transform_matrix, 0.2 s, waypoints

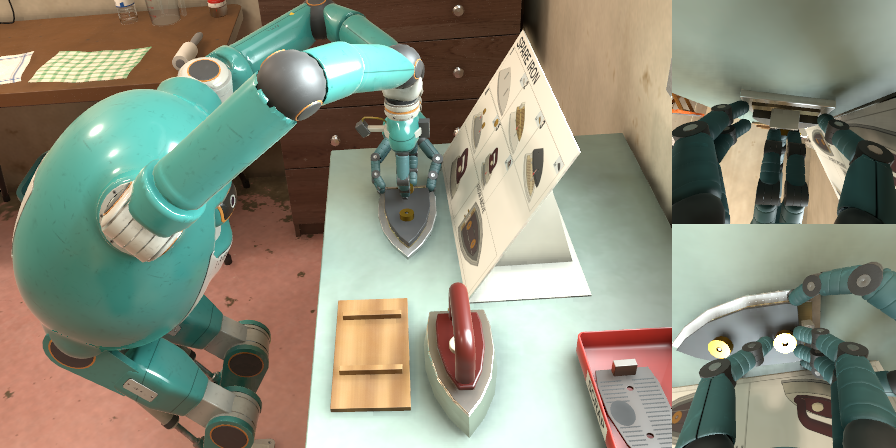R 491 19 45, 0 0 -100, 9 100 0, 22, tips 0 -21 146, 12 18 146, -12 18 146. L 491 50 25, -5 -79 -61, 100 -1 -7, 76, tips 0 47 145, 12 -46 147, -12 -46 147. Base. Camera 495 -1163 830, -10 80 -59, 99 5 -9
right matrix: -0.996 0.088 0.002 0.491 0.088 0.996 0.001 0.019 -0.002 0.001 -1.000 0.045; gripper: 0.022; thumb: 0.000 -0.021 0.146; index: 0.012 0.018 0.146; middle: -0.012 0.018 0.146
left matrix: -0.048 0.998 -0.046 0.491 0.607 -0.008 -0.795 0.050 -0.793 -0.067 -0.605 0.025; gripper: 0.076; thumb: 0.000 0.047 0.145; index: 0.012 -0.046 0.147; middle: -0.012 -0.046 0.147
base: 0.000 0.000 0.000

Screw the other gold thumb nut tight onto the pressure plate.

right matrix: -0.947 -0.321 0.002 0.493 -0.321 0.947 0.002 0.019 -0.002 0.001 -1.000 0.049; index: 0.012 0.019 0.146
left matrix: -0.066 0.996 -0.065 0.490 0.620 -0.010 -0.785 0.052 -0.782 -0.093 -0.616 0.016; gripper: 0.075; index: 0.012 -0.044 0.147; middle: -0.012 -0.045 0.147
base: 0.001 0.000 0.000
